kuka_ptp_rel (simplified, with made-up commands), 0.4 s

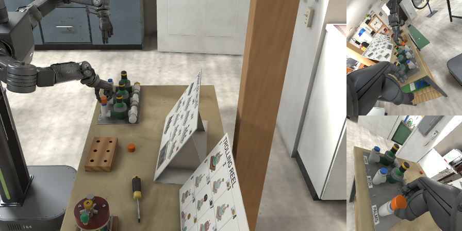R joints 107 55 -120 121 63 -40 44, 484 -146 105, 0 0 -100, 81 58 0, 23, tips 12 16 105, 21 54 105, 4 50 105, -9 35 47, -18 35 43. L joints 115 77 -110 109 123 -66 -50, 443 281 203, 1 0 -100, -26 97 0, 31, tips 13 -17 105, 20 -61 105, 6 -61 105, -9 -34 55, -18 -32 50. Torso joints 737. Base. Camera 744 -1588 995, 3 82 -56, 100 -3 1

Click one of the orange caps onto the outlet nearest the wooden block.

R: PTP_REL {A1 -0.21, A2 0.05, A3 -0.08, A4 -0.26, A5 -0.05, A6 0.25, A7 -0.23}
R: GRIP(7.9)
R: SET_thumb({thumb_x 2.0, thumb_y 16.1, thumb_z -9.0})
R: SET_index({index_x -1.3, index_y -7.8, index_z -4.0})
R: SET_middle({middle_x -0.5, middle_y -6.7, middle_z -3.4})
